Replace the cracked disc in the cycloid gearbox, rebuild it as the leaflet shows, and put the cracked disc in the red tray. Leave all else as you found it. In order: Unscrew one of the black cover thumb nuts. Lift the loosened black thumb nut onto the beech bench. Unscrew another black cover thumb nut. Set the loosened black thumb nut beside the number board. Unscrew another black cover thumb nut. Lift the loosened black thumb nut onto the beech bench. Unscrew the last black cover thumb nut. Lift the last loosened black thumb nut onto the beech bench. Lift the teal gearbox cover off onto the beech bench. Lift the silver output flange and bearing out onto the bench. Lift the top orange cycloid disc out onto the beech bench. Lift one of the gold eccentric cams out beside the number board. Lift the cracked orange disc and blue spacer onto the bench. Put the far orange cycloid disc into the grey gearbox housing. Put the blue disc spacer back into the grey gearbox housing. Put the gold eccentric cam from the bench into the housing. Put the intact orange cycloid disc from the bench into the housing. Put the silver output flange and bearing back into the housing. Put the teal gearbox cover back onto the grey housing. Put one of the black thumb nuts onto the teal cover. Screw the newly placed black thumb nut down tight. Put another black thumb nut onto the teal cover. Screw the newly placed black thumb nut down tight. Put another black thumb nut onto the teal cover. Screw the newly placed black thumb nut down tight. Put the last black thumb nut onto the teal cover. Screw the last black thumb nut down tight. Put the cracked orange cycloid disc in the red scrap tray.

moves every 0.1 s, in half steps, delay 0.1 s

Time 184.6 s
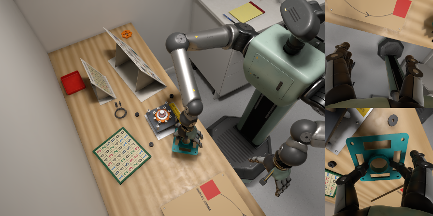C559 R523783376500600501598500479047t500467644i523578645m500532646r477578645e513680444 L595732317500600500440500580126t500576645i523426647m500426647r477426647e669650313

R506548497500512500500
R502534502498506500500
R500526504
R500518504
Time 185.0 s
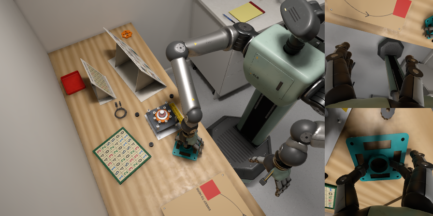C559 R524793375500600501595500470047t500467644i523578645m500532646r477578645e513688440 L595732317500600500440500580126t500576645i523426647m500426647r477426647e669650313

R500508502
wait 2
Rt500511498m500483496
Rt500501500m500499500
Rt500499500m500501500
hold
Rt500499500m500501500
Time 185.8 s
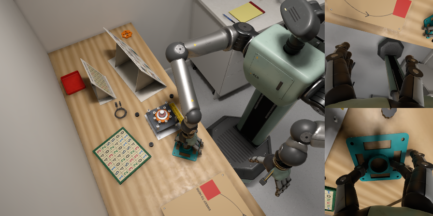C559 R524795375500600501595500470052t500465645i523578645m500534646r477578645e512689439 L595732317500600500440500580126t500576645i523426647m500426647r477426647e669650313

hold
Rt500495500i500502499m500504500r500502499
Rt500494500i500512494m500505500r500512494
Ri500517491m500506500r500517491
Rt500498500r500516490
Ri500513491m500501500r500512491
Ri500509492m500499500r500508493
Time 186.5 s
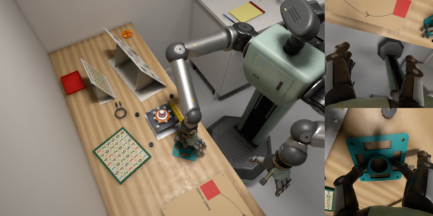C559 R524795375500600501595500470062t500460645i523592637m500540646r477593637e512689439 L595732317500600500440500580126t500576645i523426647m500426647r477426647e669650313

R500488502i500507494r500507494
R500470502
R495446508500508502500i500503498r500503498
R486428519500522502500
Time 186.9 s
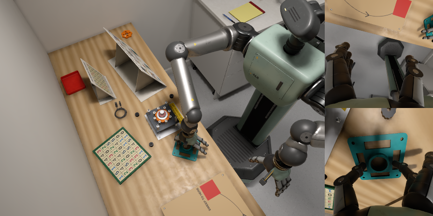C559 R524793375500600501595500470062t500460645i523601630m500539646r477601630e512688440 L595732317500600500440500580126t500576645i523426647m500426647r477426647e669650313

R475422536500530500500e492456547
R461424553500534498500e490454559
R452430564500536500500e496446566
R445438569500538500500e497454570
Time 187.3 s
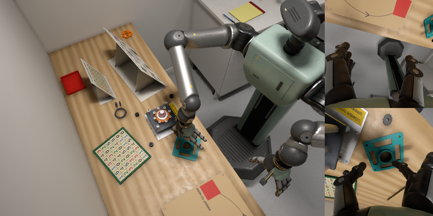C559 R518777381500600500588500452062t500460645i523603629m500539646r477603629e511679450 L595732317500600500440500580126t500576645i523426647m500426647r477426647e669650313

R443448571502536500500e497466570
R441454575502536500500e502466568
R439460577500538500500e503472571
R439472577500536500500e500490568
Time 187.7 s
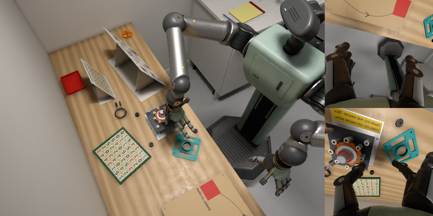C559 R506765396499600500571501429062t500460645i523603629m500539646r477603629e510670467 L595732317500600500440500580126t500576645i523426647m500426647r477426647e669650313

R443486573500532500500e497504558
R454504558502526500500
R470520537502520500500
R486532519500514500500
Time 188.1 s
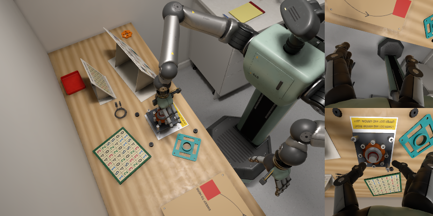C559 R494762411500600500552500415061t500460645i523603629m500539646r477603629e510669480 L595732317500600500440500580126t500576645i523426647m500426647r477426647e669649313

R497528506500508500500
R502514502
hold
hold
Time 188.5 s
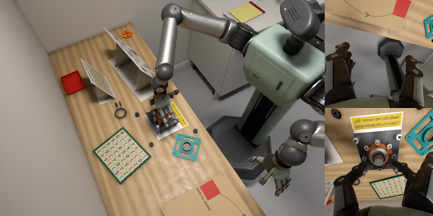C559 R492767413500600501546500411061t500460645i523603629m500539646r477603629e509672481 L595732317500600500440500580126t500576645i523426647m500426647r477426647e669649313

hold
R502506502t500503500m500497500
R500514502t500505500m500493500
R500516502m500495500
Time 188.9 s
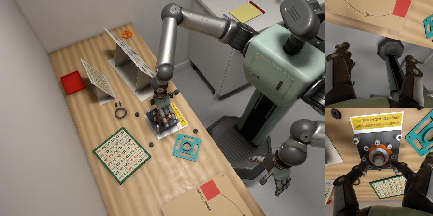C559 R492768413500600501546501411061t500460645i523603629m500539646r477603629e509673481 L595732317500600500440500580126t500576645i523426647m500426647r477426647e669649313

R502514502t500505500m500495500
R502508502t500505500m500495500
Rt500505500m500495500
R502498500t500502500
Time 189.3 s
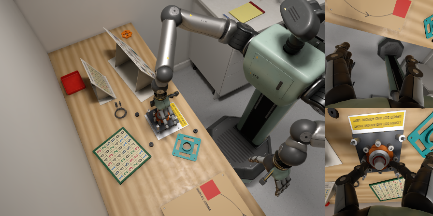C559 R492771414500600501546501411049t500465645i523603629m500532647r477603629e508674481 L595732317500600500440500580126t500576645i523426647m500426647r477426647e669649313

Rt500509498i500498502m500486497r500498502
Rt500502500i500500499m500498500r500499500
Rt500504500m500497500
Rt500503501i500501499m500498501r500501499
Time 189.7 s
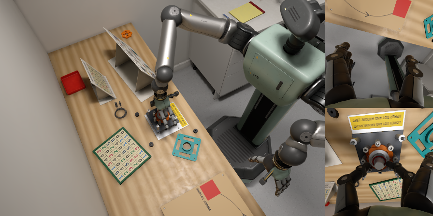C559 R492771414500600501546501411034t500471644i523602630m500523645r477601630e508674481 L595732317500600500440500580126t500576645i523426647m500426647r477426647e669649313

Rt500504501
Rt500504500m500496500
Rt500505500m500496500
Rt500505500m500496500
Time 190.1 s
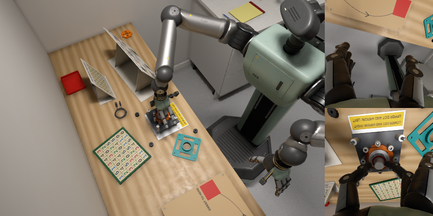C559 R492771414500600501546501411030t500474645i523600631m500521646r477600631e508674481 L595732317500600500440500580126t500576645i523426647m500426647r477426647e669649313

Rt500505500m500496500
Rt500505500m500501500
Rt500505500m500501500
Rt500503499m500495499
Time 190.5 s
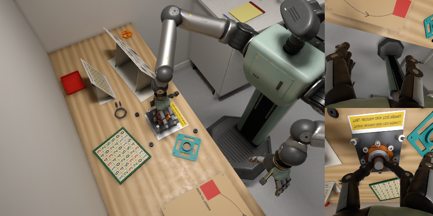C559 R492771414500600501546501411022t500479645i523601631m500519646r477601631e508674481 L595732317500600500440500580126t500576645i523426647m500426647r477426647e669649313

Rt500507497i500499501m500486495r500499500
Rt500512495i500496503m500478492r500496503
Rt500514495i500493506m500478491r500494505
Rt500514494i500493506r500494504
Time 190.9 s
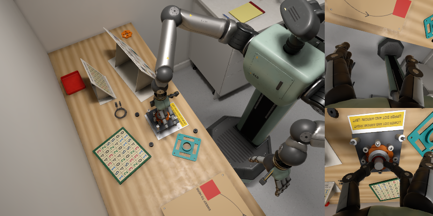C559 R492771414500600501546501411019t500481644i523598633m500517646r477596635e508674481 L595732317500600500440500580126t500576645i523426647m500426647r477426647e669649313

Ri500494505r500496503
Ri500494504r500497502
Rm500479491r500495503
Rt500514495r500497502
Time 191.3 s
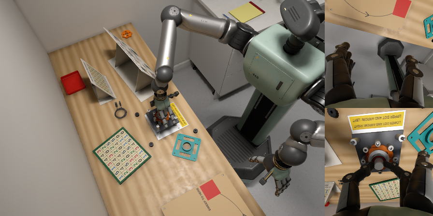C559 R492771414500600501546501411018t500481644i523590639m500517646r477591639e508674481 L595732317500600500440500580126t500576645i523426647m500426647r477426647e669649313

R502496502i500496502r500497502
R502486502i500495503r500497502
R502474502i500495503r500498501
R502470500i500495503
R502468500
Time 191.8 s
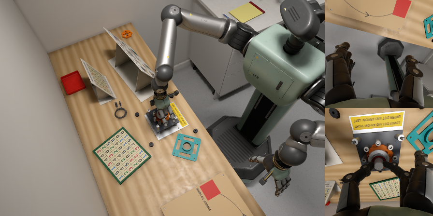C559 R492769414500600501546500411018t500481644i523585642m500517646r477586642e508673482 L595732317500600500440500580126t500576645i523426647m500426647r477426647e669649313

R502470502i500498501r500498501
R502474502e507482495
R502482500e505488492
R502492500i500499500r500498501e503494492
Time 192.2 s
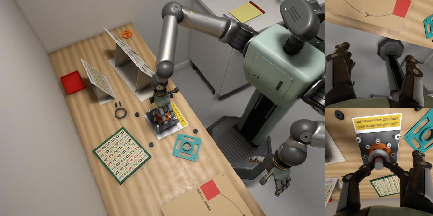C559 R492763414500600500546500411018t500481644i523582644m500517646r477585642e510670482 L595732317500600500440500580126t500576645i523426647m500426647r477426647e669649313

Re501500494
hold
R500494502i500498501r500498501
R488478499
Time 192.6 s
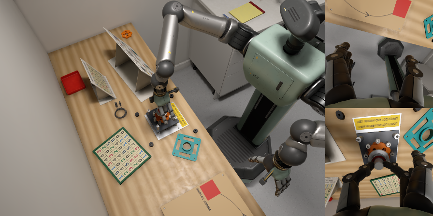C559 R492762414500600501546501411018t500481644i523581644m500517646r477583643e510670482 L595732317500600500440500580126t500576645i523426647m500426647r477426647e669650313

R471464493
R441464482
R414474474
R404500473
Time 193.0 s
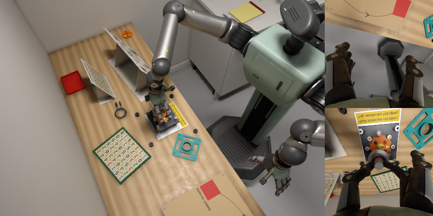C559 R484757412500600500546500411018t500481644i523579645m500517646r477582644e511668478 L595732317500600500440500580126t500576645i523426647m500426647r477426647e669650313

R406530475
R421562481
R441582486e492552437
R465590493
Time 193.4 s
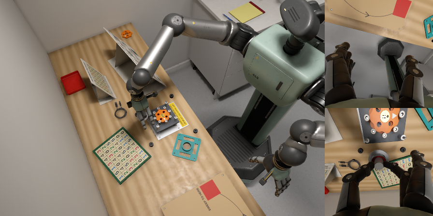C559 R464762406501600501546500411018t500481644i523579645m500517646r477582644e509673463 L595732317500600500440500580126t500576645i523426647m500426647r477426647e669650313

R484586497
R494568499
R500546500e493542491
R502530500
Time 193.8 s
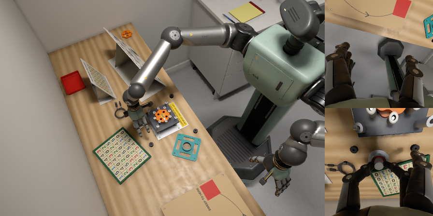C559 R459780405500600501546501411018t500481644i523579645m500517646r477582644e508684456 L595732317500600500440500580126t500576645i523426647m500426647r477426647e669650313

R504528504
R502516502
hold
hold
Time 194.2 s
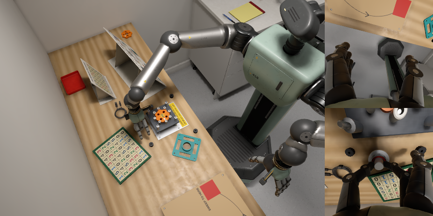C559 R459786404500600501546501411018t500481644i523579645m500517646r477582644e507689457 L595732317500600500440500580126t500576645i523426647m500426647r477426647e669650313

hold
R502500502t500507497m500489496
Rt500499500m500499500
Rm500501500
hold
Rt500499500m500501500
hold
Rt500495500i500502499m500505500r500501499
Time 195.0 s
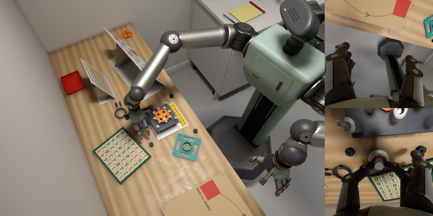C559 R459786404500600501546501411023t500479645i523579645m500519646r477582644e507689457 L595732317500600500440500580126t500576645i523426647m500426647r477426647e669650313

Rt500490500i500512493m500510500r500511493
Rt500488500i500514492m500512500r500513492
Rt500487500i500514492m500512500r500515490
Rt500488500i500513491m500512500r500512491
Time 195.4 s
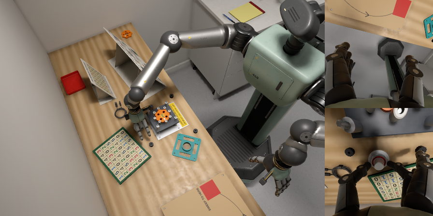C559 R459786404500600501546501411041t500470645i523590639m500529646r477591638e507689457 L595732317500600500440500580126t500576645i523426647m500426647r477426647e669650313

Rt500488500i500510492m500512500r500509493
Rt500487500m500512500
Rt500487500i500504497m500512500
Ri500504496
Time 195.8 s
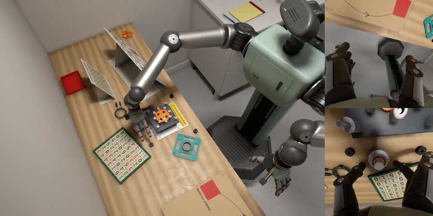C559 R459786404500600501546501411068t500457645i523599632m500542647r477602630e507689457 L595732317500600500440500580126t500576645i523426647m500426647r477426647e669650313

hold
Ri500502498
hold
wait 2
R502488502
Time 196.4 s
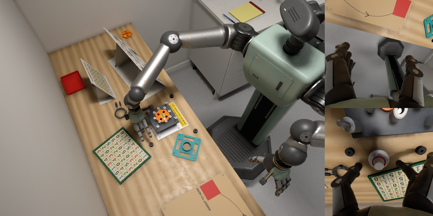C559 R459786404500600501546501411082t500450645i523603629m500549646r477602630e507689457 L595732317500600500440500580126t500576645i523426647m500426647r477426647e669650313

R502472502
R506452503500504500500
R512438503500508500500
R526428506500514500500
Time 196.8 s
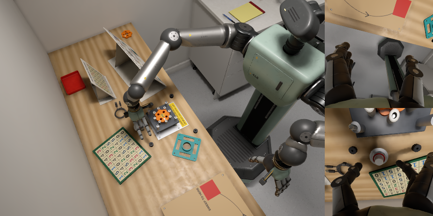C559 R459779405500600501544501410082t500450645i523603629m500549646r477602630e507686458 L595732317500600500440500580126t500576645i523426647m500426647r477426647e669650313

R545424512498520500500
R565434518498522500500e503460555
R580448522498524500500e507456557
R588472522500524498500e507470553
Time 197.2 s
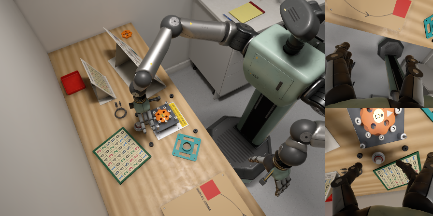C559 R470765407499600499531500405082t500450645i523603629m500549646r477602630e508677468 L595732317500600500440500580126t500576645i523426647m500426647r477426647e669650313

R592490523500522498500e503488551
R583512520500520498500e504490539
R565530514498518498500e502498522
R543540510498514498500
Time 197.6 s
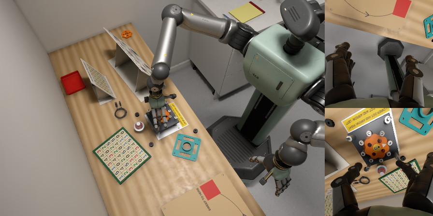C559 R488765411499600499515499401082t500450645i523603629m500549646r477602630e509672479 L595732317500600500440500580126t500576645i523426647m500426647r477426647e669650313

R520540506500510498500
R506528503
R502512500
R502502502498500500500
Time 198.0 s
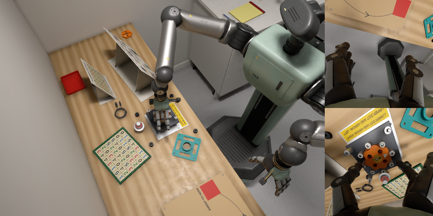C559 R492772412500600499509499400082t500450645i523603629m500549646r477602630e508675481 L595732317500600500440500580126t500576645i523426647m500426647r477426647e669650313

hold
hold
R502512500
R502526500
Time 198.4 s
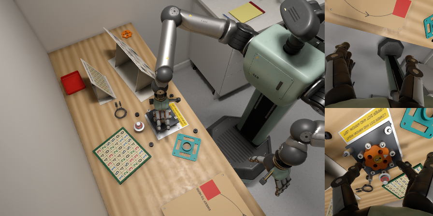C559 R492772412500600498509498400082t500450645i523603629m500549646r477602630e508675482 L595732317500600500440500580126t500576645i523426647m500426647r477426647e669650313

R502530500
R502528500
R502518502
hold
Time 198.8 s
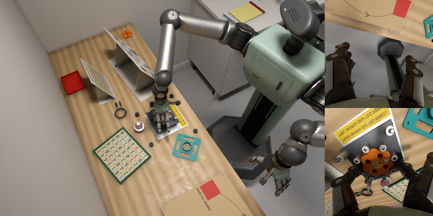C559 R492779412500600498509498400082t500450645i523603629m500549646r477602630e507679480 L595732317500600500440500580126t500576645i523426647m500426647r477426647e669650313

R502498502
hold
Rt500503500m500498500
Rt500506500m500495500
hold
Rt500504500m500495500
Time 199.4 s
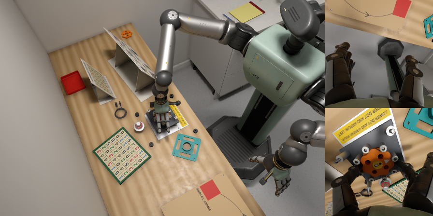C559 R492779412500600498509498400078t500451645i523603629m500547646r477602630e507679480 L595732317500600500440500580126t500576645i523426647m500426647r477426647e669650313

Rt500497500m500495500
Rt500499500i500499501m500496500
Rt500503500i500496503m500492500r500498501
Rt500509500i500494505m500488499r500495505
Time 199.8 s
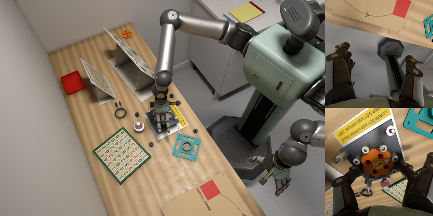C559 R492779412500600498509498400074t500452645i523603629m500544646r477602630e507679480 L595732317500600500440500580126t500576645i523426647m500426647r477426647e669650313

Ri500494505r500494505
Rt500511500i500494505m500487499r500494505
Ri500494505m500486499r500494505
Ri500493505r500493505
